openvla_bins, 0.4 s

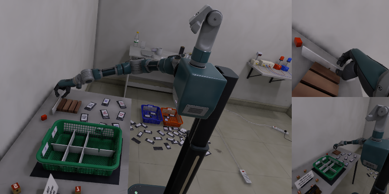R -536 -9 1263, -47 76 45, -88 -38 -27, 14, tips 15 33 124, 23 62 125, 7 61 125, -10 40 66, -22 39 59. Base. Camera 784, 21 -85 -49

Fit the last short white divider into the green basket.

125 141 135 128 128 128 35 128 128 128 128 128 128 128 128 128 128 128 128 128 128 128 128 128 128
